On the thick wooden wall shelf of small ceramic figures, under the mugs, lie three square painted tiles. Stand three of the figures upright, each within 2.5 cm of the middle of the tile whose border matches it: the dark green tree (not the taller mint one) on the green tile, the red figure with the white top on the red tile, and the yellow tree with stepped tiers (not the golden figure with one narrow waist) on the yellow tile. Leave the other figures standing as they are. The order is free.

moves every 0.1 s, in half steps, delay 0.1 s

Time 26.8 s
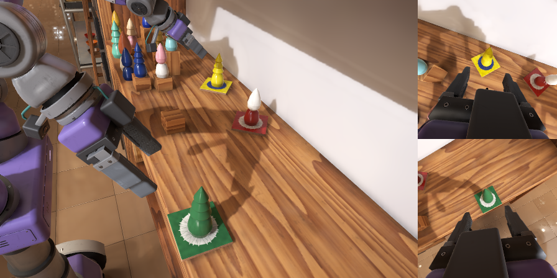C539 R480575319557582504507500400077e375517298 L493580459559570539555500416076e384526431

done
